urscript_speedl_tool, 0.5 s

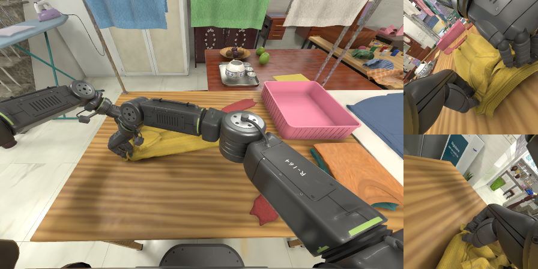R -270 446 298, 2 100 0, -98 2 -21, 2, tips 13 28 105, 18 42 106, 5 42 107, -11 40 103, -23 40 92. L -297 446 427, 2 100 0, -98 2 -22, 2, tips 14 -29 105, 18 -44 106, 6 -43 106, -10 -39 103, -23 -39 91. Base. Head 0 48. Camera 1246, 0 75 67, 100 0 0

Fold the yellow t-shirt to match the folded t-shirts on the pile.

speedl(in_tool([-0.001, -0.039, -0.074, -0.04, -0.01, 0.00]), a=5) # right
rq_move(255) # right
set_thumb([0.000, 0.000, 0.000]) # right
set_index([0.000, 0.000, 0.000]) # right
set_middle([0.000, 0.000, 0.000]) # right
set_ring([0.000, 0.000, 0.000]) # right
set_little([0.000, 0.000, 0.000]) # right
speedl(in_tool([0.001, -0.040, -0.075, -0.03, -0.01, -0.02]), a=5) # left
rq_move(255) # left
set_thumb([0.000, 0.000, 0.000]) # left
set_index([0.000, 0.003, -0.001]) # left
set_middle([0.000, 0.000, 0.000]) # left
set_ring([0.000, 0.000, 0.000]) # left
set_little([0.000, 0.000, 0.000]) # left
set_base([0.000, 0.000, 0.000])
set_head([0.00, 0.00])
